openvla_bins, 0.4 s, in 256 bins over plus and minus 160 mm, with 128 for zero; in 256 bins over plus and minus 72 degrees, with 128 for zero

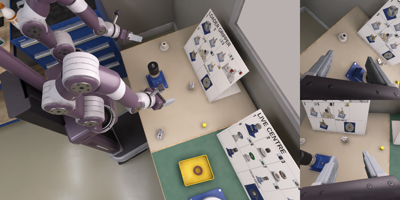R 80 -21 900, 65 -15 74, 59 71 -38, 62. L -83 -348 1053, 71 -2 71, 63 48 -61, 80. Base. Camera 1085, -15 -37 -92

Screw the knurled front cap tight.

done
